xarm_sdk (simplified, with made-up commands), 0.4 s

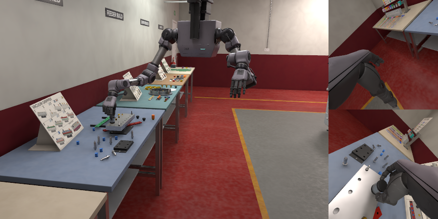R 570 -404 122, -1 -2 -100, 97 22 -1, 22, tips 15 21 124, 23 72 125, 5 43 74, -11 40 66, -27 38 60. L 497 375 335, 0 0 -100, -100 0 0, 96, tips 15 12 123, 26 -105 124, 5 -106 125, -16 -106 122, -40 -102 103. Base. Camera 2029 629 615, -89 -40 -24, -41 91 1
right.set_servo_cartesian([569.8, -404.3, 121.9, -179.3, 0.9, 102.9])
right.set_gripper_position(195)
right.move_thumb(14.9, 20.5, 124.2)
right.move_index(22.7, 71.9, 125.3)
right.move_middle(5.0, 43.3, 74.3)
right.move_ring(-11.3, 40.1, 65.8)
right.move_little(-27.1, 37.9, 59.5)
left.set_servo_cartesian([497.5, 375.1, 335.3, 180.0, 0.0, -90.0])
left.set_gripper_position(850)
left.move_thumb(15.0, 12.0, 123.1)
left.move_index(25.9, -105.5, 124.4)
left.move_middle(5.0, -106.2, 125.3)
left.move_ring(-16.1, -106.3, 121.7)
left.move_little(-39.7, -102.0, 103.2)
base.move(0.0, 0.0, 0.0)

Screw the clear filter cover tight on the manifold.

right.set_servo_cartesian([572.2, -403.2, 123.9, -179.9, -0.1, 117.9])
right.set_gripper_position(133)
right.move_thumb(14.9, 25.5, 124.2)
right.move_index(22.7, 67.9, 125.3)
right.move_middle(5.0, 43.3, 74.4)
right.move_ring(-11.4, 40.0, 65.7)
right.move_little(-27.1, 37.8, 59.6)
left.set_servo_cartesian([497.7, 375.2, 335.5, 180.0, 0.0, -90.0])
left.move_index(25.9, -105.4, 124.4)
base.move(0.1, 0.0, 0.0)
